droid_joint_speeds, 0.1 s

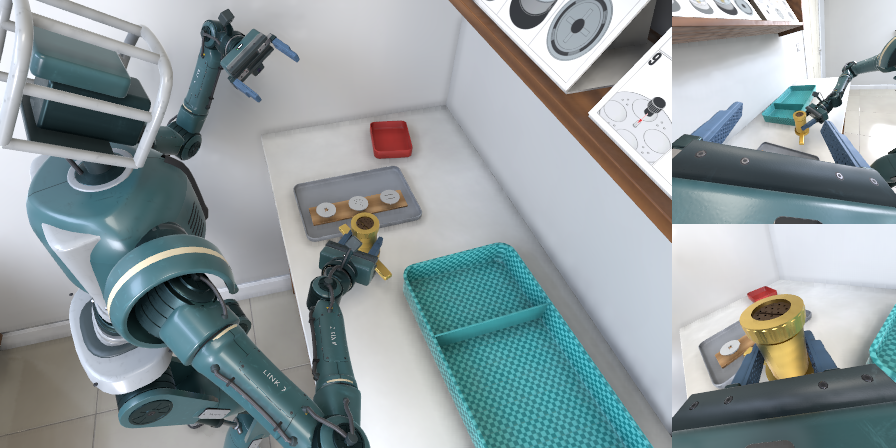R joints 43 67 -76 132 -20 -31 -97, 454 -132 92, 80 54 -25, 56 -83 1, 54. L joints 36 33 10 115 -70 83 -50, 416 179 346, 22 -97 -9, -89 -16 -42, 110. Torso joints 368. Base. Camera 65 -679 902, 33 57 -75, 86 -52 -2

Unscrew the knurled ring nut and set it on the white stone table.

[0.02, 0.01, 0.00, 0.01, 0.03, 0.00, -0.01, 0.60, 0.62, -0.44, -0.84, -0.55, -0.24, 0.28, -0.62, 0.00, -0.006, 0.000, 0.000, 0.00]
